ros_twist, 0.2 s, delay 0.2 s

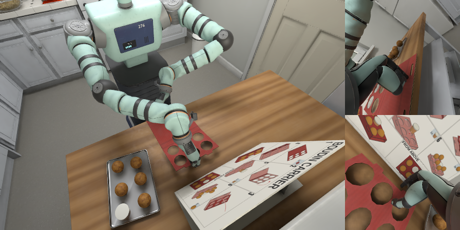R 697 -55 44, -11 1 -99, 99 0 -11, 24, tips 13 14 104, 13 65 105, 5 37 62. L 421 -50 12, 31 -15 -94, -55 78 -30, 0, tips 18 -37 67, 15 -39 104, 6 -36 62. Base. Camera 890 -211 629, -56 27 -78, 49 87 -5

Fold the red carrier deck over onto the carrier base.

right_twist: {linear: {x: -0.019, y: -0.004, z: -0.025}, angular: {x: -0.05, y: -0.01, z: 0.00}}
right_gripper: {position: 0.026}
right_thumb: {thumb_x: 0.000, thumb_y: 0.000, thumb_z: 0.000}
right_index: {index_x: 0.000, index_y: 0.000, index_z: 0.000}
right_middle: {middle_x: 0.000, middle_y: 0.000, middle_z: 0.000}
left_twist: {linear: {x: 0.000, y: 0.000, z: 0.000}, angular: {x: 0.00, y: 0.00, z: 0.00}}
left_gripper: {position: 0.000}
left_thumb: {thumb_x: 0.000, thumb_y: 0.000, thumb_z: 0.000}
left_index: {index_x: 0.000, index_y: 0.000, index_z: 0.000}
left_middle: {middle_x: 0.000, middle_y: 0.000, middle_z: 0.000}
cmd_vel: {linear: {x: 0.000, y: 0.000}, angular: {z: 0.00}}
